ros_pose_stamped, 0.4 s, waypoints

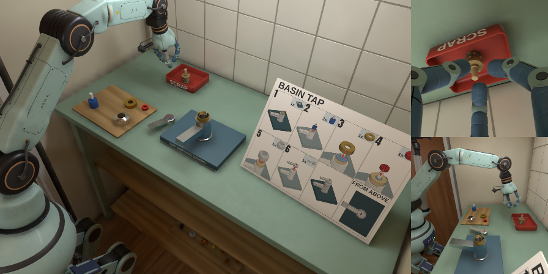R 650 50 124, 23 0 -97, 73 66 17, 21, tips 0 -19 145, 16 9 145, -16 9 145. Base. Camera -186 -751 823, 58 43 -69, 60 -80 0
pose: {position: {x: 0.6502, y: 0.0502, z: 0.1235}, orientation: {x: 0.410, y: 0.905, z: 0.047, w: 0.105}}
gripper: {position: 0.0210}
thumb: {thumb_x: 0.0000, thumb_y: -0.0193, thumb_z: 0.1451}
index: {index_x: 0.0156, index_y: 0.0091, index_z: 0.1452}
middle: {middle_x: -0.0157, middle_y: 0.0091, middle_z: 0.1451}
base: {forward: 0.0000, left: 0.0000, turn_left: 0.000}

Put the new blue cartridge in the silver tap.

pose: {position: {x: 0.5609, y: 0.0981, z: 0.1303}, orientation: {x: 0.651, y: 0.755, z: 0.051, w: 0.058}}
gripper: {position: 0.0267}
thumb: {thumb_x: 0.0000, thumb_y: -0.0215, thumb_z: 0.1468}
index: {index_x: 0.0190, index_y: 0.0104, index_z: 0.1467}
middle: {middle_x: -0.0186, middle_y: 0.0112, middle_z: 0.1467}
